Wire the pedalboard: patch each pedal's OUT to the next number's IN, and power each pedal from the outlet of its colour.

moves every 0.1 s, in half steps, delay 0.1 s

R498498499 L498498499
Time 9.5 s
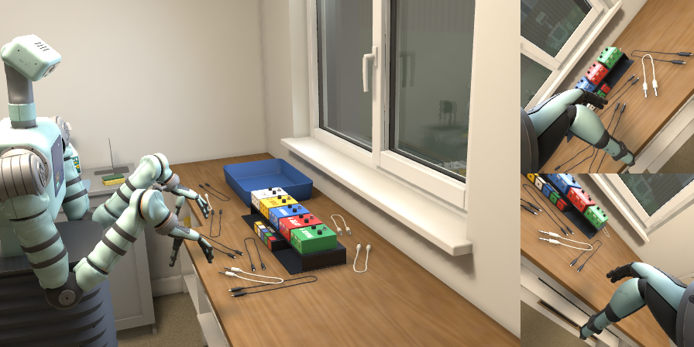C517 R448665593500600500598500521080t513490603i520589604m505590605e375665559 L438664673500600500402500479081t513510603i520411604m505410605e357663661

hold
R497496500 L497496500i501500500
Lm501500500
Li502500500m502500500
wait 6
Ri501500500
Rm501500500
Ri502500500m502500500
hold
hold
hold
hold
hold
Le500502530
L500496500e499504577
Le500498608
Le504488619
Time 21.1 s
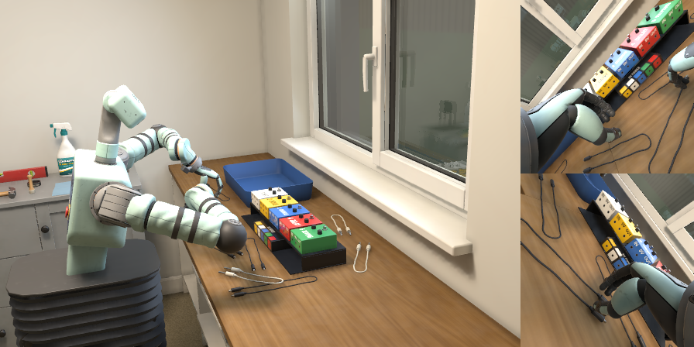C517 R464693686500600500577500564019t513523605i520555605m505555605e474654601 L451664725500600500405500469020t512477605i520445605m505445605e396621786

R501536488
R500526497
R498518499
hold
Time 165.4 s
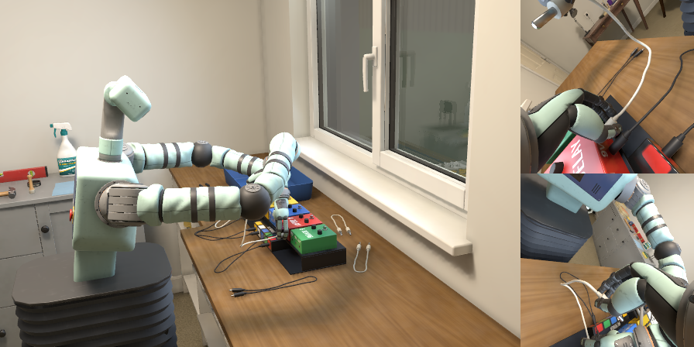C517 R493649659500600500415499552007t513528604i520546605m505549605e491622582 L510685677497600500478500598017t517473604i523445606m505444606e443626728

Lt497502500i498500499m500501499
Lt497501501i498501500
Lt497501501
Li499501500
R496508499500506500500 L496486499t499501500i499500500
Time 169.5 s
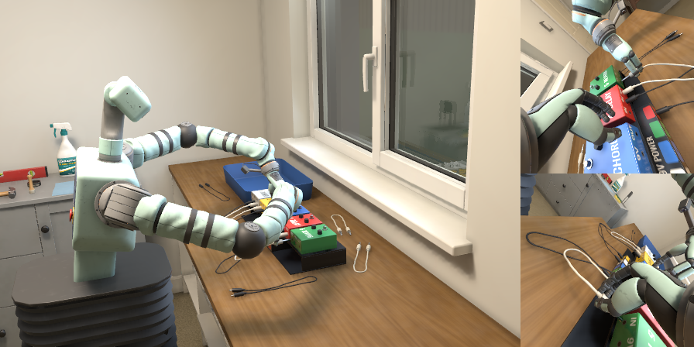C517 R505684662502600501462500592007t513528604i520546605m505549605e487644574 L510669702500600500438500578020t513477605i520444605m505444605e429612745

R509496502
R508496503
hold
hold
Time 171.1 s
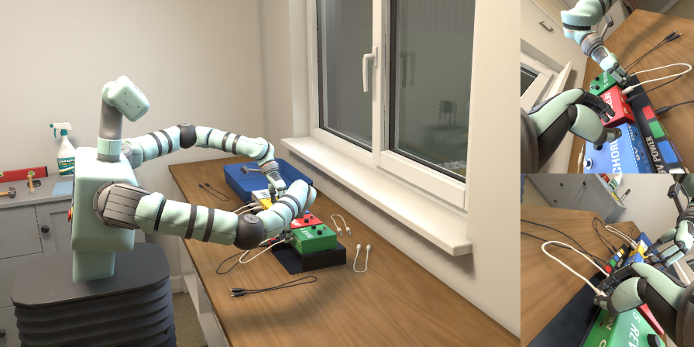C517 R514684665501600501461500592006t517531604i523549606m506551606e487642583 L509669702501600500438500578020t513477605i520444605m505444605e429613744

R492502497t498513495i496491496m499491495
R492502497t497502499i498499498m500498498
Rt497495500i499506499m500504499
Rt497494500i500507499m500505499
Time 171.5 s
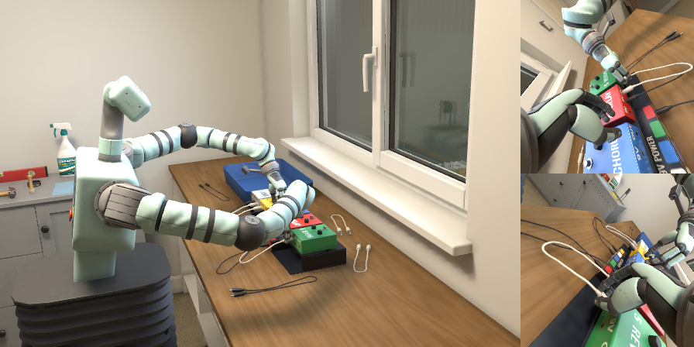C517 R514684665502600501462500592007t515529604i521548606m505550606e487642581 L510670702500600500438500578020t513477605i520444605m505444605e429613745

Rt498494501i499507500m500504500
R497492498i499504500 L497494498
R495474496t500498500 L497484498
R489452494 L498476499502500501500
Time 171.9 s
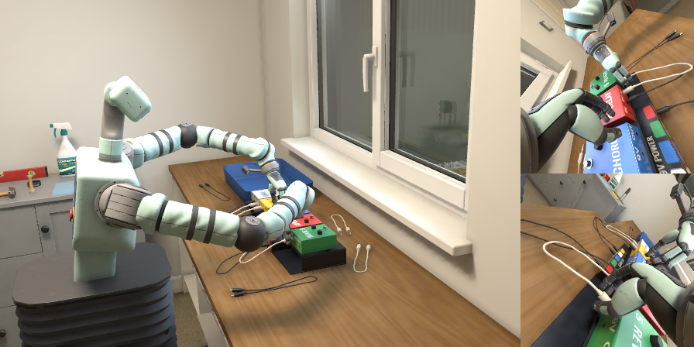C517 R513684665502600501462500592019t513523605i520555605m505555605e488643581 L510669702500600500438500578020t513477605i520444605m505444605e429612745

R475434486500504500500 L498482499
R468428470500510500500 L497492498
R482450445499530502500
R502476426499550502500
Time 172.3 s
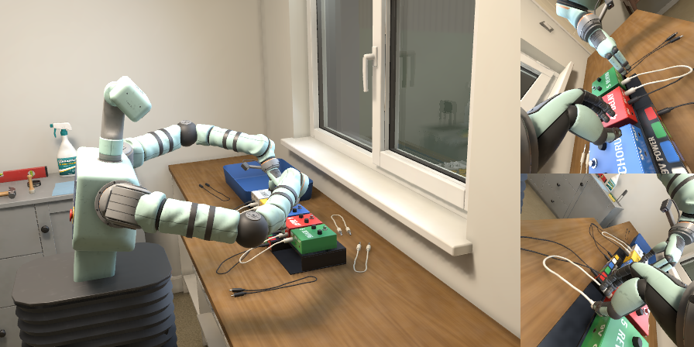C517 R509672662503600501465500594020t513523604i520556605m505555605e489637574 L510666702500600500438500578020t513477605i520444605m505444605e429611745

R513490414502558501500
R516494414502560501500
R516496417499560502500
R518496418499560502500
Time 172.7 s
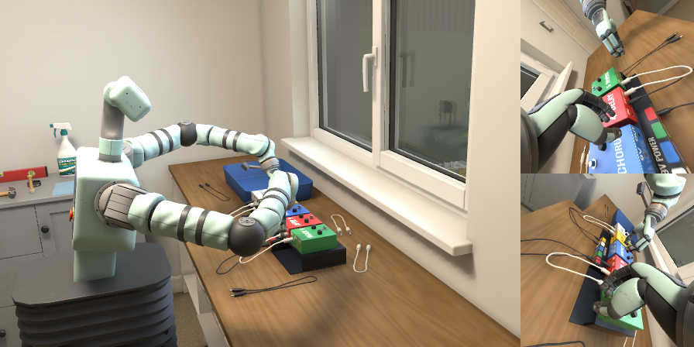C517 R512669644502600500507500600020t513523604i520556605m505555605e486633552 L510666702500600500438500578020t513477605i520444605m505444605e429611745

R518496418500560500500
R515494418500560500500
R515494418499560502500
R518496418499560502500
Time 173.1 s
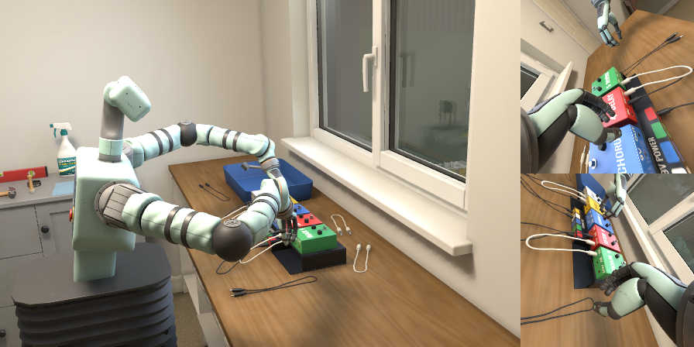C517 R516669626502600499550500586020t513523604i520556605m505555605e480627536 L510666702500600500438500578020t513477605i520444605m505444605e429611745

R518496418500560500500
R518496418500560500500
R518494418499562502500
R517496419499562502500
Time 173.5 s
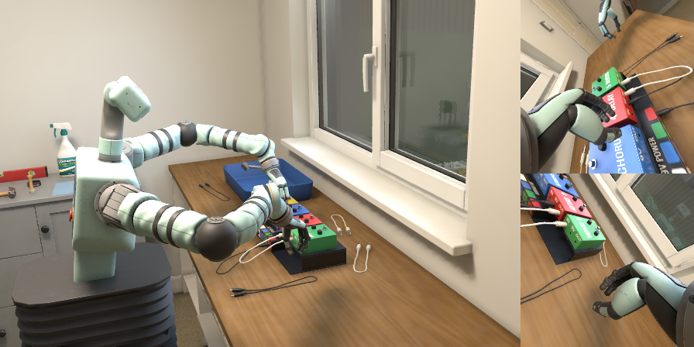C517 R520668608501600499583500555020t513523604i520556605m505555605e472621526 L510666702500600500438500578020t513477605i520444605m505444605e429611744

R517496419498560499500
R515496418498560499500
R516496417500560500500
R518494418500562500500
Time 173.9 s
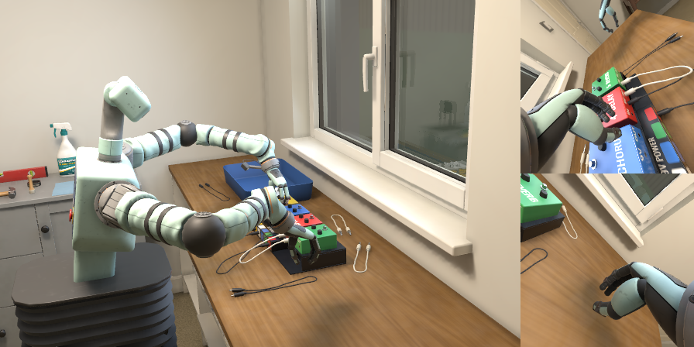C517 R524668589500600498599500512020t513523604i520556605m505555605e467616520 L510666702500600500438499578020t513477605i520444605m505444605e429611744

R517494419500562500500
R518496418500560500500
R518496418500560500500
R517496419500562500500
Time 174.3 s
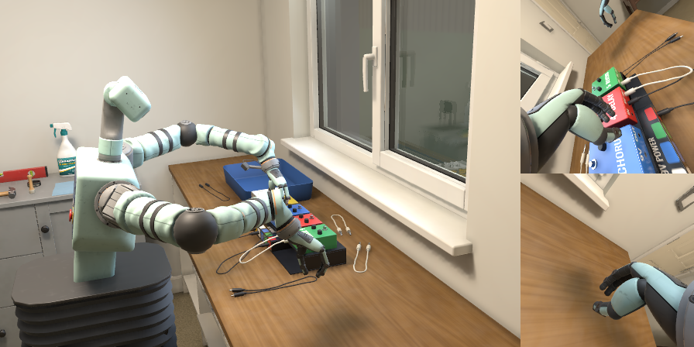C517 R529667571500600500594500466020t513523604i520556605m505555605e464613518 L510666702500600500438499578020t513477605i520444605m505444605e429611744

R517496419500562500500
R517496419499560502500
R517494419499560502500
R517494419498560499500
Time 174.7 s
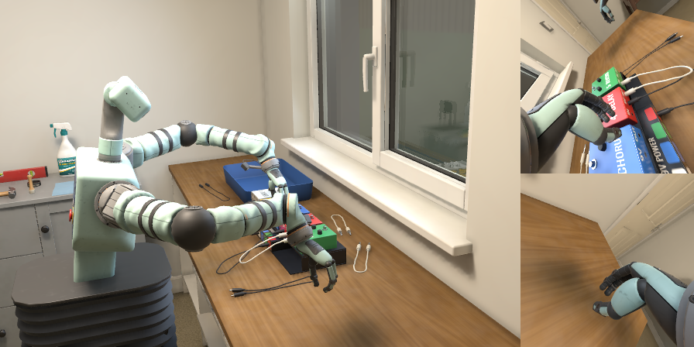C517 R533667553499600500569500427020t513523604i520556605m505555605e463612517 L510666702500600500438499578020t513477605i520444605m505444605e429611744

R515496421500558500500
R516496427500556500500
R511496443500544500500
R507498462500530500500
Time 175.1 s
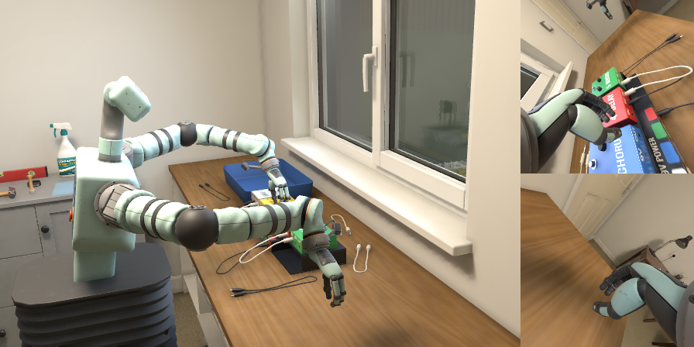C517 R537666535500600501531501405020t513523604i520556605m505555605e465612519 L510666702500600501438499578020t513477605i520444605m505444605e429611744

R502496481498516499500
hold
hold
hold
